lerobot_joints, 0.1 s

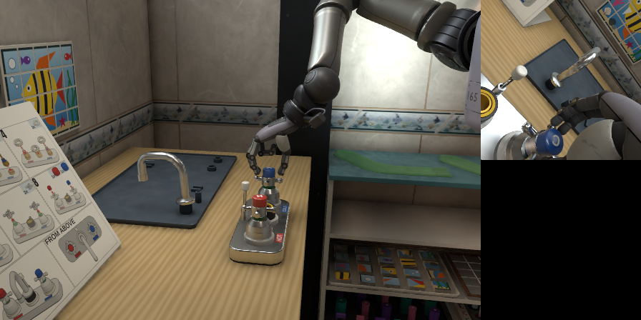R joints 126 45 30 128 47 58 -65, 457 -165 107, 0 0 -100, 95 -31 0, 36, tips 13 15 104, 20 63 105, 6 64 106, -8 34 55. Torso joints 825. Base. Camera 626 705 396, -12 -95 -29, -99 12 1
{"j1.pos": 125.9, "j2.pos": 44.7, "j3.pos": 30.4, "j4.pos": 127.8, "j5.pos": 46.6, "j6.pos": 57.6, "j7.pos": -65.0, "grip.pos": 44, "thumb_x.pos": 12.8, "thumb_y.pos": 15.4, "thumb_z.pos": 104.4, "index_x.pos": 19.9, "index_y.pos": 63.3, "index_z.pos": 105.2, "middle_x.pos": 5.6, "middle_y.pos": 63.6, "middle_z.pos": 105.6, "ring_x.pos": -8.2, "ring_y.pos": 33.9, "ring_z.pos": 55.1, "t1.pos": 825.4, "forward.pos": 0.0, "left.pos": 0.0, "turn_left.pos": 0.0}

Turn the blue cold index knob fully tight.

{"j1.pos": 127.0, "j2.pos": 47.0, "j3.pos": 29.2, "j4.pos": 128.6, "j5.pos": 45.7, "j6.pos": 57.0, "j7.pos": -67.0, "grip.pos": 44, "thumb_x.pos": 12.6, "thumb_y.pos": 15.3, "thumb_z.pos": 104.4, "index_x.pos": 19.8, "index_y.pos": 64.2, "index_z.pos": 105.2, "middle_x.pos": 5.6, "middle_y.pos": 63.6, "middle_z.pos": 105.6, "ring_x.pos": -8.2, "ring_y.pos": 34.0, "ring_z.pos": 55.3, "t1.pos": 825.4, "forward.pos": 0.1, "left.pos": -0.1, "turn_left.pos": 0.0}
